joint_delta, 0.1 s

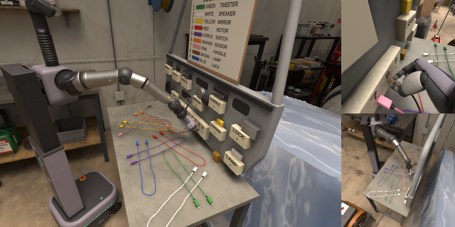R joints 116 50 -16 53 -50 -18 127, 478 -681 112, 66 -13 -74, -46 -85 -26, 0, tips 12 30 103, 13 48 105, 6 38 54, -8 36 48. Torso joints 809. Base. Camera -293 -1093 673, 69 55 -48, 63 -77 3

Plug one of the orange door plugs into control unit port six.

R473504531471507491487500t504517494i504478489m500500502r500500501 B500500500
